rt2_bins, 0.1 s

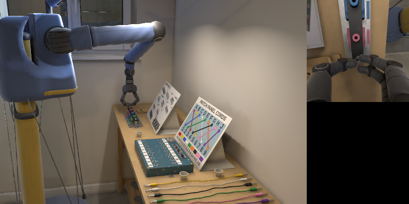R 610 68 927, 0 -1 -100, -93 36 0, 0, tips 0 -13 158, 15 11 160, -15 9 159. Base. Camera -225 -1920 1566, 45 85 -27, 89 -46 2

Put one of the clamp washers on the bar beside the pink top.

0 128 128 127 128 128 128 255 128 128 128 128 128 128 128 128 128 128 128 128
